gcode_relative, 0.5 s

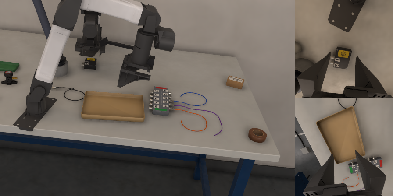R 325 -188 125, -13 2 -99, -9 100 3, 63. L 107 141 48, -2 8 -100, 97 26 0, 73. Camera 553 -1230 693, -11 85 -51, 98 19 11

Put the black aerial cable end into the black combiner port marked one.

T2 G91 G1 X1.0 Y1.8 Z-31.0 A-0.1 B-0.3 C0.3 S67.9
